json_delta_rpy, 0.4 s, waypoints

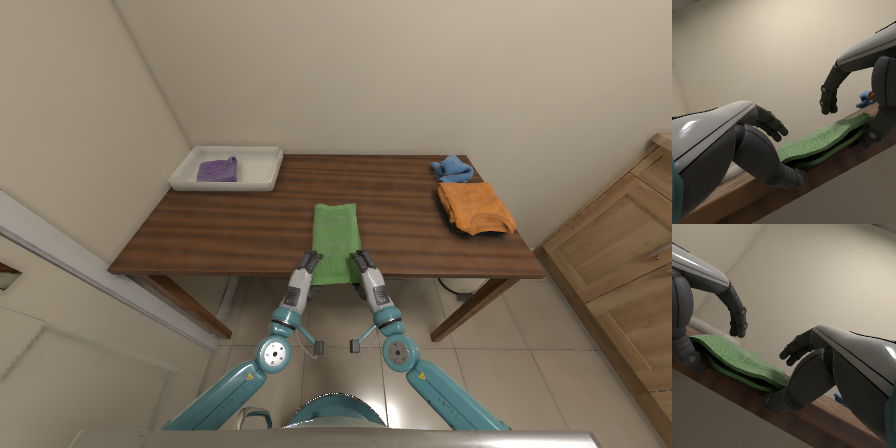R 460 -51 813, 76 36 -54, 58 0 82, 60, tips 16 9 124, 21 85 126, 4 84 125. L 457 48 814, 76 -36 -54, -58 0 -82, 60, tips 15 -9 124, 21 -84 125, 4 -84 125. Base. Head 0 49. Camera 149 0 1352, 66 0 -75, 0 -100 0

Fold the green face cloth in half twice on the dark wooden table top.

{"right": {"position": {"x": -5.7, "y": -0.4, "z": 5.9}, "rotation": {"roll": 0.0, "pitch": -0.1, "yaw": 0.0}, "grip": 0.37, "thumb": {"thumb_x": -0.4, "thumb_y": 14.2, "thumb_z": 0.0}, "index": {"index_x": 0.0, "index_y": -12.8, "index_z": 0.0}, "middle": {"middle_x": 0.0, "middle_y": -9.8, "middle_z": 0.0}}, "left": {"position": {"x": -6.1, "y": 0.4, "z": 6.1}, "rotation": {"roll": 0.0, "pitch": -0.1, "yaw": 0.1}, "grip": 0.38, "thumb": {"thumb_x": 0.0, "thumb_y": -14.1, "thumb_z": 0.0}, "index": {"index_x": 0.0, "index_y": 10.0, "index_z": 0.0}, "middle": {"middle_x": 0.0, "middle_y": 11.2, "middle_z": 0.0}}, "base": {"forward": 0.6, "left": 0.0, "turn_left": 0.0}, "head": {"pan": 0.1, "tilt": 0.0}}
